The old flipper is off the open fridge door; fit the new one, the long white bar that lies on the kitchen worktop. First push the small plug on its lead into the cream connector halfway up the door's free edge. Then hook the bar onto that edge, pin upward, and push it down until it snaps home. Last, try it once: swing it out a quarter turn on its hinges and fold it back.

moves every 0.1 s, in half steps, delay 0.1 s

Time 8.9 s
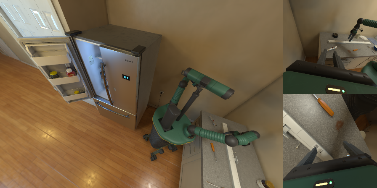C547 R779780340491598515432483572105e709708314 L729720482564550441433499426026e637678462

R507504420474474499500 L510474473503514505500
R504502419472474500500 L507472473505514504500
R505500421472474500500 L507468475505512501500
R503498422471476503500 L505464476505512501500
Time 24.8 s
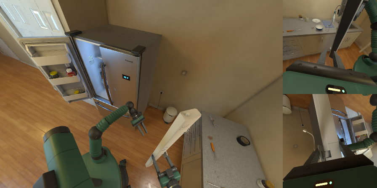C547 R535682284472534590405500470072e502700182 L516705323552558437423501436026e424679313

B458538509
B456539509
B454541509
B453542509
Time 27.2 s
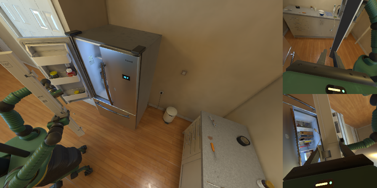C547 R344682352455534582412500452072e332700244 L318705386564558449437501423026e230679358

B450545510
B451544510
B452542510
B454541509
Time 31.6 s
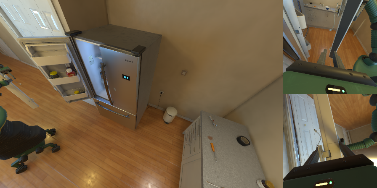C547 R166682434446535577418500443072e168700324 L137705465569557456445501416026e054679426

hold
hold
hold
hold
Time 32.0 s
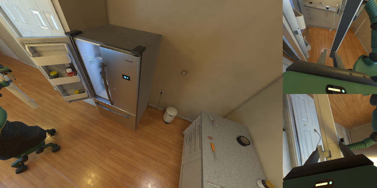C547 R168682432446534577418500443072e168700324 L139705464569558456446501416026e054679426

hold
hold
hold
hold
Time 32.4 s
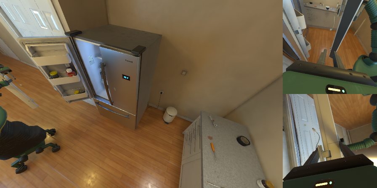C547 R167682433446534577418500443072e168700324 L138705464569558456446501416026e054679426

hold
hold
hold
hold
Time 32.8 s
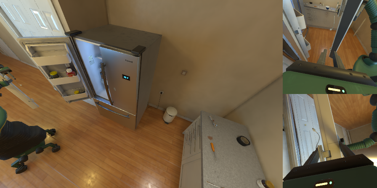C547 R168682433446534577418500443072e168700324 L138705464569558456446501416026e054679426

R505514513500506500500 L527516507497502490503
R516534528500514500500 L558536517495504480500
R520546535500516500500 L571546523494504478500
R522546534500516500500 L571546523494504478500
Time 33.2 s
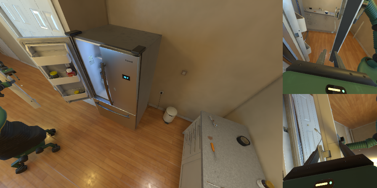C547 R170689438452533581414500449072e168701321 L148712467573549453444504417029e056682434

R521544532500516500500 L569544520493504476500
R520542530498518501500 L569544520495504475500
R518542531497518499500 L569542520495504475500
R518542531499516498500 L569542520493502476500
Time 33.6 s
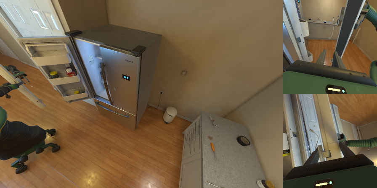C547 R175699445463534587408499461072e168702319 L164722472578533447441510420029e061689448

R519542533499516498500 L569542516494502478500
R521544532500516500500 L570538506496502481500
R520542530500516500500 L571528482497500488500
R518538527500516500500 L566518466
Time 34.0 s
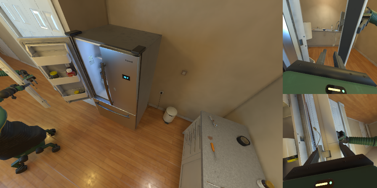C547 R180709452472533590404500470072e169702320 L178730474580522445441514420029e066697457

R509522511 L540508470501498497500
R500502500499504498500
L497494495
hold
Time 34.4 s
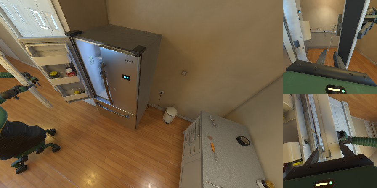C547 R182714455478535591403500476072e169702321 L185732469581520445442515420029e071700458

hold
hold
R500494496
L498496497
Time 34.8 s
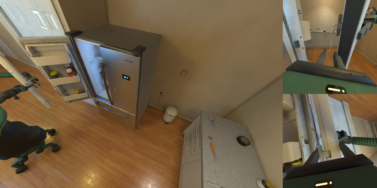C547 R182714455478534591403500476072e169702321 L185732470581520445442515420029e071699458

hold
hold
L498496497
hold
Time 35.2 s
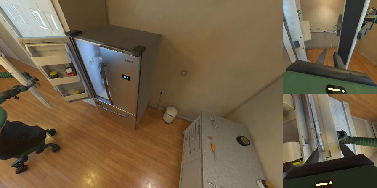C547 R182713455478534591403500476072e169702320 L185732469581520445442515420029e071699458

hold
L514500485505502501500
L532502475510504501500
L533504474
